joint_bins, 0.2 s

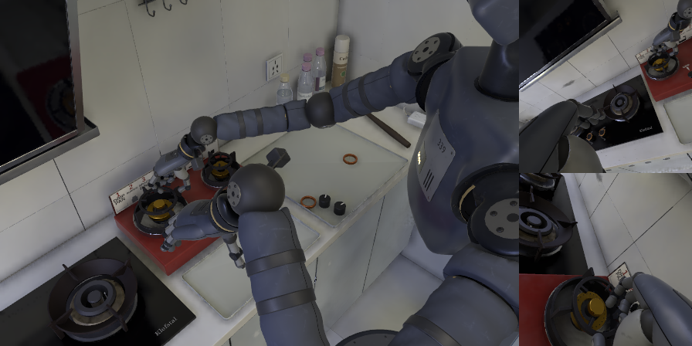R joints 43 27 -39 63 38 -50 9, 698 -252 161, 5 2 -100, 98 17 5, 24, tips 18 20 112, 16 75 115, 6 43 81, -10 40 66, -21 39 60. L joints 63 46 -46 123 61 -91 38, 494 150 435, 0 0 -100, -91 41 0, 96, tips 15 12 123, 21 -106 124, 4 -106 125, -13 -107 122, -28 -104 102. Torso joints 874. Base. Camera 357 603 1026, 8 -73 -67, -100 -8 -3

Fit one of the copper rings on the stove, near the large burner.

128 128 128 128 128 128 128 225 128 111 132 132 143 130 128 163 150 128 128 128 128 128 128 128 128 128 128 128 128 128 255 128 128 128 128 128 128 128 128 128 128 128 128 128 128 128 128 128 128 128
